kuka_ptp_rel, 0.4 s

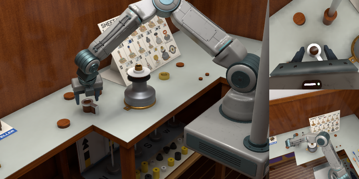R joints -9 50 48 92 -69 64 -66, 563 320 48, 36 -19 -91, -49 -87 -1, 66. Torso joints 492. Base. Camera -462 1132 806, 60 -64 -49, -74 -67 -4

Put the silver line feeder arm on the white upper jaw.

PTP_REL {A1 -0.04, A2 0.02, A3 0.01, A4 -0.12, A5 0.05, A6 0.10, A7 -0.08}
GRIP(34.7)
